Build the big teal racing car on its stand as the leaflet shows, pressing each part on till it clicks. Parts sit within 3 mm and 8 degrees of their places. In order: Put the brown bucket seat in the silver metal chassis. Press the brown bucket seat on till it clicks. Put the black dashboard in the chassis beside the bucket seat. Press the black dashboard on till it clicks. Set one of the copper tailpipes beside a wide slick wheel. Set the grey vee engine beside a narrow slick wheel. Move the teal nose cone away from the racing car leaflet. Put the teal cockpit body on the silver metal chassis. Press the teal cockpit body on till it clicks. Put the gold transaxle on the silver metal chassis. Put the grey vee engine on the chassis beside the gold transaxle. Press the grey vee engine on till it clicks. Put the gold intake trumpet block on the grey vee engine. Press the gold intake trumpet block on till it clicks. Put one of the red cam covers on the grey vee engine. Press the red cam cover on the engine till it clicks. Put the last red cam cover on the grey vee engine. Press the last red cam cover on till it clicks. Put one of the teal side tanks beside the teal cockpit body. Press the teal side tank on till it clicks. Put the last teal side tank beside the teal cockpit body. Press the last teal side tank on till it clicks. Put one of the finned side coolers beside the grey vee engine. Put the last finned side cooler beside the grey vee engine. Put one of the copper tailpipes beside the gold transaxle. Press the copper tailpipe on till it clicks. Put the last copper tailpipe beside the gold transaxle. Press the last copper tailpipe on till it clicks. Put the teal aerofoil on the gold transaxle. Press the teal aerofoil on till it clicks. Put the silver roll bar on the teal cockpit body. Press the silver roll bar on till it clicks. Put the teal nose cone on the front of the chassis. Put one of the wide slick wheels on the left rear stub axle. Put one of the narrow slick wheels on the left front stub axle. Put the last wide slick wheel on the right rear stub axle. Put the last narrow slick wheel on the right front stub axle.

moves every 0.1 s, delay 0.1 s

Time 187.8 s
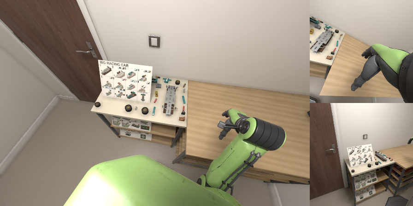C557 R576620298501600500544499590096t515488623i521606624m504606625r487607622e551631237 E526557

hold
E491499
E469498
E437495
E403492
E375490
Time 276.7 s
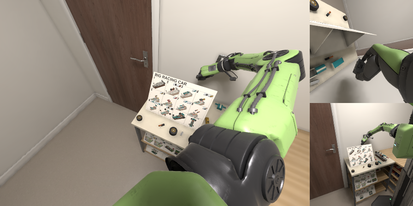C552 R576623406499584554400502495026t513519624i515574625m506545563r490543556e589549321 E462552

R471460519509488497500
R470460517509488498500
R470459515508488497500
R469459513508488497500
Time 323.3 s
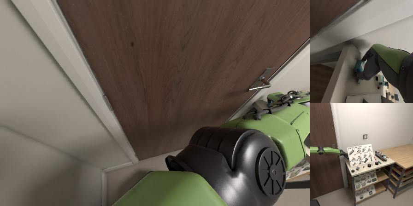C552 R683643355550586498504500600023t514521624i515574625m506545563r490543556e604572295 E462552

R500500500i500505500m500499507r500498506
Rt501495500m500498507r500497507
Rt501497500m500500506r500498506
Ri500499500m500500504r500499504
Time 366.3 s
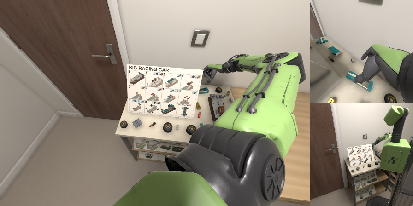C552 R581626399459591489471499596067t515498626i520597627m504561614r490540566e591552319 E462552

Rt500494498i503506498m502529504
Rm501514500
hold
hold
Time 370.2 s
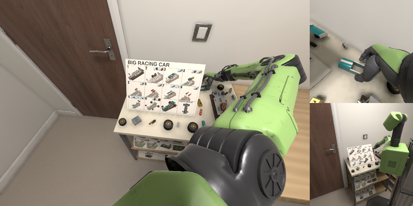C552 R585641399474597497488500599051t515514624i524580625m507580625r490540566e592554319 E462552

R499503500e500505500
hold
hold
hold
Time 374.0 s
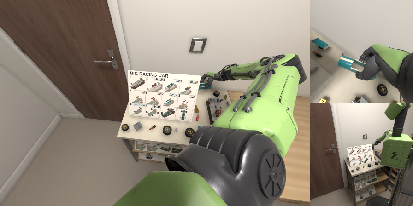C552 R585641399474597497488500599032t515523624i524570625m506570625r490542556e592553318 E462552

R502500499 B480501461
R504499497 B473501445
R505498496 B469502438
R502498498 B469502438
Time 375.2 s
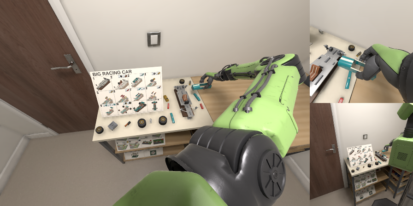C552 R585641399474597497487500599032t515523624i524570625m506570625r490542556e592553319 E462552

hold
hold
R495498499500496499500
R491496497499491498500
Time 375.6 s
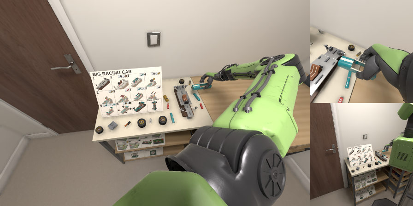C552 R585641399474597496486500599032t515523624i524570625m506570625r490543555e591553319 E462552

R487493496499486498500
R484492495499483497500
R483492494498481497500
R483492493498481497500
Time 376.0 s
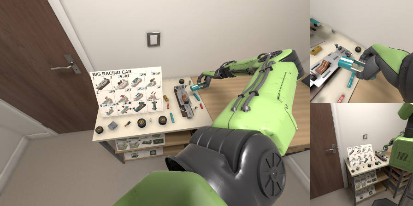C552 R579638396480597489463503593032t515523624i524570625m506570625r490543555e589550321 E462552

R483491493499481498500
R484491492499481498500
R484491491499481498500
R485491491498481499500
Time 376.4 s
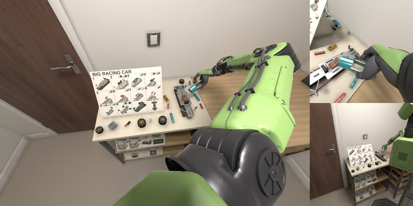C552 R573635393487598483440506579032t515523624i524570625m506570625r490543555e585547324 E462552

R485491491499481499500
R485490491499481499500
R485490490499481500500
R486490490499481500500
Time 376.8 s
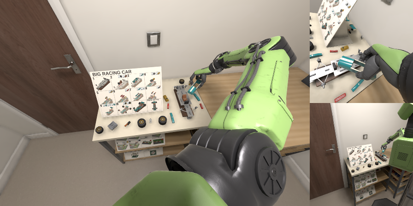C552 R567631389494598479420508560032t515523624i524570625m506570625r490543555e582545327 E462552

R486490489499481500500
R486490489498481500500
R487490489498481501500
R487489489499481502500
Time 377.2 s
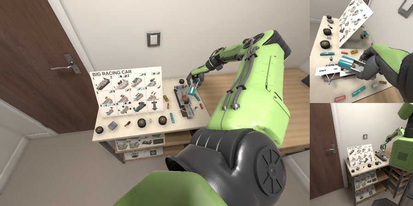C552 R561627385500597476407508536032t515523624i524570625m506570625r490543555e577542330 E462552

R488489489499481502500
R488489489498481502500
R488489489498481502500
R488489489498482503500
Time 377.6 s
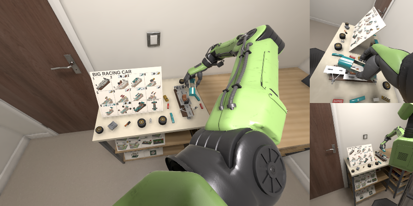C552 R557623381503597475401506508032t515523624i524570625m506570625r490543555e573540333 E462552

R490490490498484503500
R492491491498487503500
R494493493499490502500
R496495495499493502500
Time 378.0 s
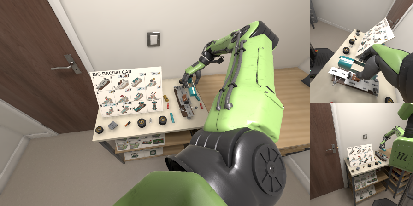C552 R553620377505597474401502489032t515523624i524570625m506570625r490543555e569539334 E462552

R498497497499496501500
hold
hold
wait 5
R499502500
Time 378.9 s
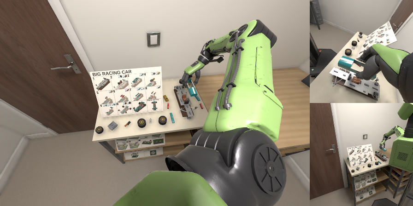C552 R553619377505596474401501485032t515523624i524570625m506570625r490543555e569538335 E462552

R499507500e500507500
R500515500e500515500
R500522501e500521500
R500528501e500525500
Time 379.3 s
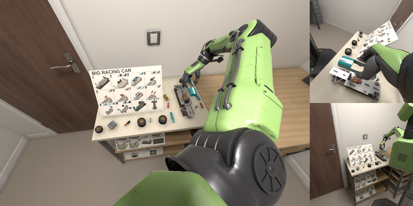C552 R553619377505596474401501485032t515523624i524570625m506570625r490543555e569540335 E462552

R500529501500500500500e500524500
R500527500e500524500
R500524501e500523500
R500523501e500523500
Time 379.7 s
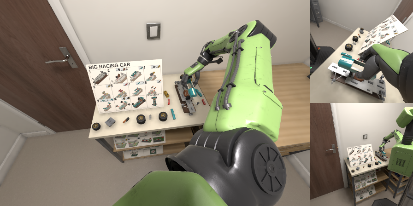C552 R553621376505596474401502485032t515523624i524570625m506570625r490543555e569540335 E462552

R500522501e500523500
R499518501e500522500
R499511501e500515500
hold
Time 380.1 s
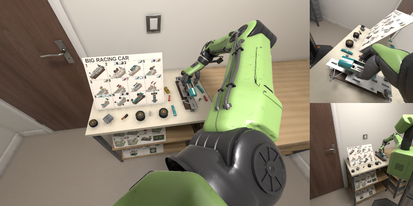C552 R553619377505596474401501485032t515523624i524570625m506570625r490543555e568539335 E462552

R500499499
hold
hold
hold
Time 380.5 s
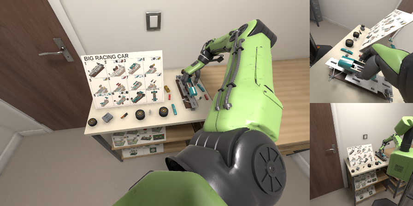C552 R553619377505596474401501485032t515523624i524570625m506570625r490543555e568538335 E462552

R500500499
R500500498499500500500t502519495m500492498
hold
hold
hold
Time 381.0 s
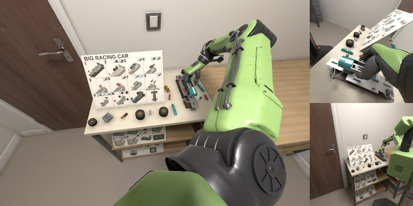C552 R553619376505596473401501485032t515523624i524570625m507570625r490543555e569538335 E462552

R499501499
R499505499e500505500
R500508500e500509500
R500507500
hold
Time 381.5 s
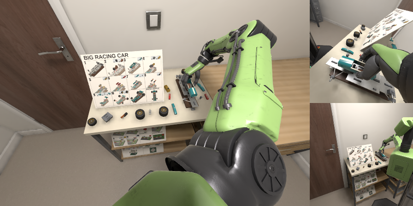C552 R553619376505596473401501485032t515523624i524570625m507570625r490543555e569539335 E462552

hold
R500499500
hold
hold
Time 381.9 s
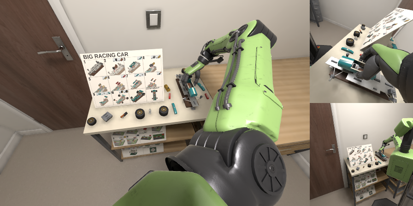C552 R553619376505596473401501485032t515523624i524570625m507570625r490543555e569539335 E462552

R500502500e500503500
R500507499e500508500
R500512500e500512500
R500511500e500511500
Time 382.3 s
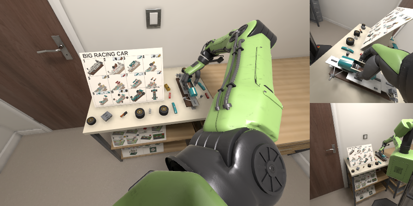C552 R553619376505596473401501485032t515523624i524570625m507570625r490543555e569539335 E462552

hold
hold
hold
Rt503519495
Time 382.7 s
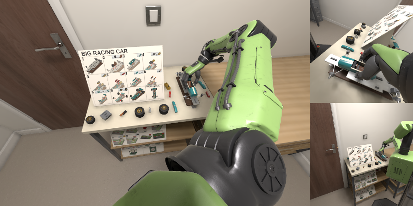C552 R553619376505596473401501485032t515523624i524570625m507570625r490543555e569539335 E462552

hold
hold
R499502500
R499504500e500505500
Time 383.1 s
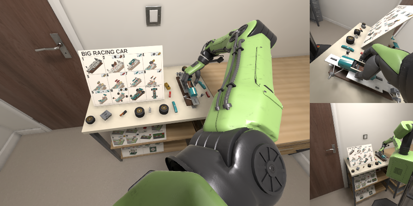C552 R553619376505596473401501485032t515523624i524570625m507570625r490543555e569539335 E462552

R500504500
hold
hold
hold
Rt502516496i499491498m499492498
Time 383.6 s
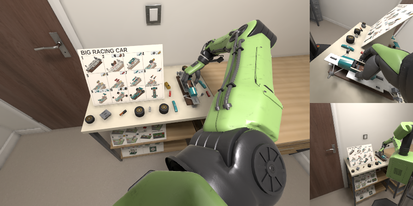C552 R553619376505596473401501485032t516523624i524570625m507570625r490543555e569539335 E462552

Rt501507499i499496499m500497499
Rt500499500i500501500m500501500
Rt500498500i500502500m500502500
Rt500497500i500503500m500503500
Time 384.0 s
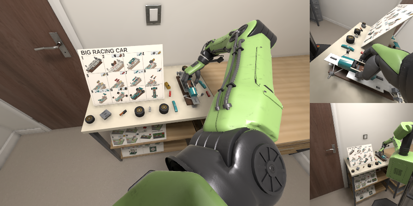C552 R553619376505596473401501485035t515521624i524571625m507571625r490543555e569539335 E462552

Rt500497500i500503500m500504500
hold
Rt500499500m500504501
hold
Rm500504501
hold
Rm500504501
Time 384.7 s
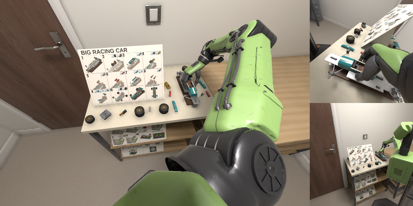C552 R553619376505596473401501485041t515518624i524574625m507573625r490543555e569539335 E462552

Rm501505501
hold
R499497500e500496500
R499491500m500505501e500490500
R499486499m500502501r500499502e500485500
R500486499i500501500m499498500r500499505e500486500
Rr500497506
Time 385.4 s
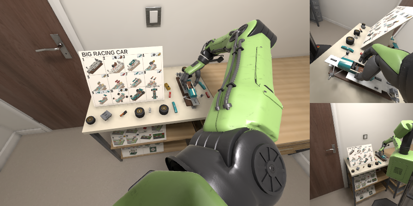C552 R553619376505596473401501485043t515518624i524574625m507578626r490543556e569538335 E462552

Rr500498507
Rr500499505
Rr500500504
hold
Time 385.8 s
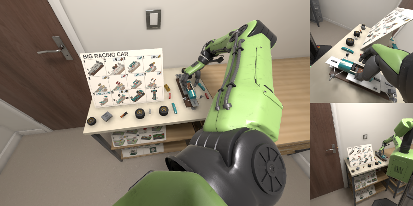C552 R553619376505596473401501485042t515518624i524575625m507576626r490540564e569539335 E462552

R499499500t500504500i500496500m500495500
R499499502501500499500t500512500i500489500m500488500r500500501
R499500504t500505499i500497500m500497499
R499500503501500499500t500501500i500498500m500497500
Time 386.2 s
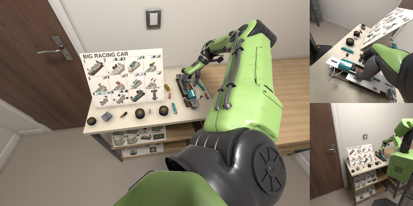C552 R553619377505596474401501485029t515525624i524569626m507568626r490540566e568538335 E462552

Rt500503500i500496500m500496500
Rt500502500i500495500m500495500
Rt500504500i500495500
Rt500503499i499498499m500497498
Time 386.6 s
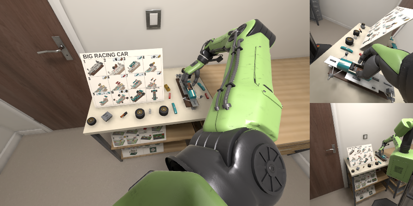C552 R553619377506596474401502485023t515527624i524565625m507566626r490540566e568538335 E462552

Rt501510497i499496498m499493497r500500497
Rt501516495i499493497m499490496
Rt501515495i499493498m499490496r500500497
Rt501509497r500500497
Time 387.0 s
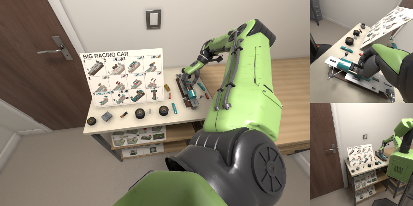C552 R553619377506596474401502485008t516539621i523559623m506565625r490540564e568538335 E462552

Ri500499500r500500497
Rt498486506i501507503m500500501r500500504
Rt499487505r500500505
Rt499487504i501506502
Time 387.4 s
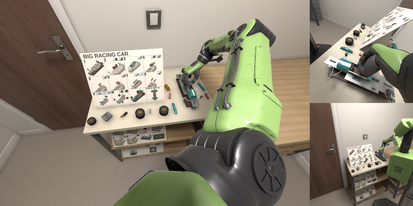C552 R552619377506596474401502485009t516538622i523560624m506565625r490540564e568538335 E462552

R500501501
R500502500
R500503500m500497499
R501504500
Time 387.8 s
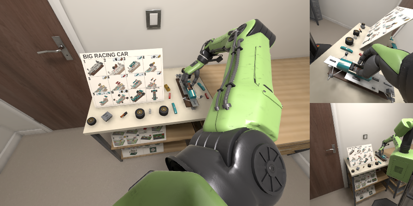C552 R553619377506596474401502485020t515530624i524564625m506566626r490540566e568539335 E462552

R501505501m500497499
R501506501m500497499
R501508501m500497500
R502509501m500497500
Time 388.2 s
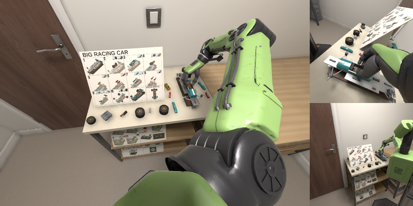C552 R552617378506596474401502485020t516529624i524564625m507565625r490540566e568538336 E462552

R502511500t499501500i500499500m499499500
R501502502t500507498i499496499m499497499r500500499
R501501502t500513496i499493498m499495498r500500497
Rt501515496i499493498m499493498
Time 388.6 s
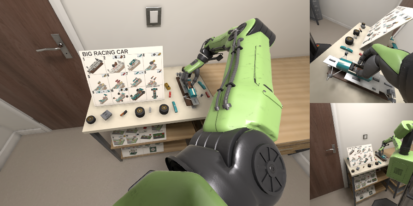C552 R552616378506596474401502485016t516532623i523562625m506565625r490540566e568538336 E462552

Rr500500497
Rt500505499r500500497
R501500500t498486504i501507502m500500501r500500503
R502494500e501492500
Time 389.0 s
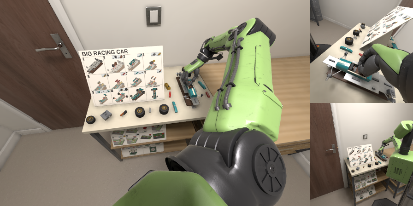C552 R552617378506596474401502485001t516544620i523556623m506564625r490540562e568537335 E462552

R500501500500500500500e500501500
R499504500e499506500
Ri500501500
hold
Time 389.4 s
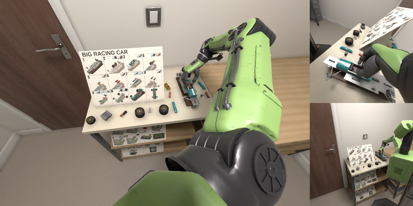C552 R552616378505596474401502485018t514530624i524563625m506562624r490540566e568537336 E462552

hold
R501500500m500502502
R501494500e500492500
R500484500e500483500
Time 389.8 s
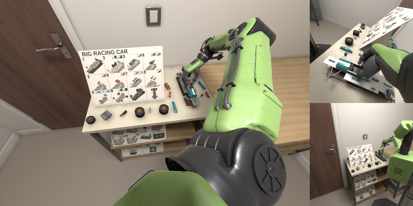C552 R552617378505596474401502485019t515529624i524564625m506564626r490540566e568537335 E462552

R499476500e499478500
R499472499m500500499e499476500
R500475499m500499499e500477500
R500481500e500479500
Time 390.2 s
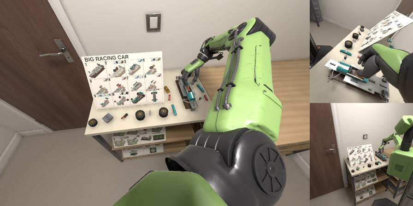C552 R552616378505596474401501485020t515529624i524564625m506564626r490540566e567536335 E462552

R500490500e500488500
hold
hold
R500499500
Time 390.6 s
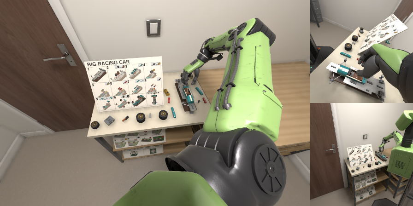C552 R552617378506596474401502485019t515529624i524564625m506564625r490540566e567538335 E462552

hold
hold
Rt500498501i500504501m500499499
Rt500488502i499515503m499489490
Rt500474502i496529502m499479472
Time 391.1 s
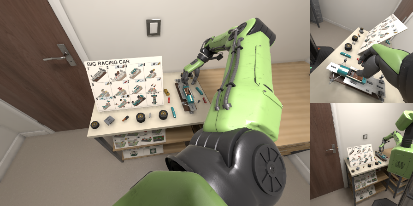C552 R552617378506596474401502485021t514528625i524566626m506563625r490540566e567538335 E462552

Rt501469500i494532499m500481458
Rt501471497i495527496m501491464
Rt501481496i495514496m501499481
Rt500490497m500500493
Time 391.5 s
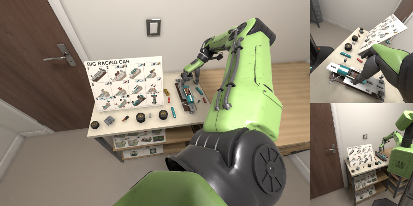C552 R552617378506596474401502485063t515494625i518602625m506542581r490540566e567538335 E462552

Rm500501496
Rm500501496
hold
hold
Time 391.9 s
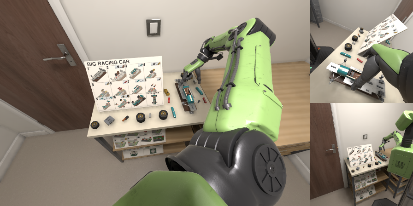C552 R552617378506596474401502485072t515488623i515605624m506543574r490540566e567538335 E462552

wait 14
R492500505502504499500t500510501i500496501
R485500510504508499500t500518502i500488502
R478500514505513498500i500488501
R476502516505517498500t500507500i500487500
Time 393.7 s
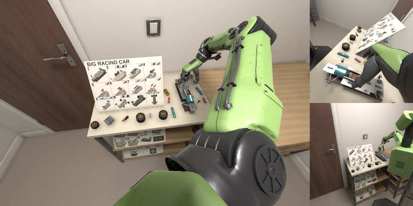C552 R548617381505597477400503493055t515500624i515597626m506543574r490540566e567535335 E462552

R477506514504519498500t500504500i500497500
R480510511503520498500i500496500
R483512508501520498500t500506500i500495500m500500499r500500499
R484513506501520499500t500501500i500498500m500501500r500499500
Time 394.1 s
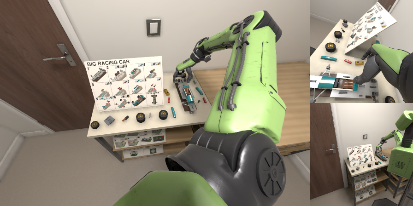C552 R539620386503598480402507520045t515506625i515589626m506543574r490540566e568533334 E462552

R485513505501520499500t500506500i500495500r500500499
R486513504501520500500t500498500i500501500r500500501
R487512503501519500500
R487512503500519501500m500499500
